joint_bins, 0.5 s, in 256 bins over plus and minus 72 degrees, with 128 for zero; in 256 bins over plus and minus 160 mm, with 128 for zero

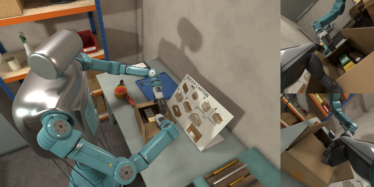R joints 54 22 -51 75 93 -67 -72, 505 -34 927, 10 28 -96, -17 95 26, 11, tips 15 34 124, 21 56 124, 4 63 126. L joints 53 30 -48 75 101 -62 -63, 526 86 945, 3 -36 -93, -14 92 -36, 96, tips 15 30 112, 21 -122 113, 4 -124 114. Torso joints 353. Base. Camera 325 -636 1795, 8 71 -70, 99 -13 -2

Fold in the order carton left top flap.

122 130 120 144 113 135 144 33 128 128 128 128 129 129 128 125 127 141 111 108 107 105 121 143 255 128 128 128 128 128 128 128 128 128 128 128 128 128
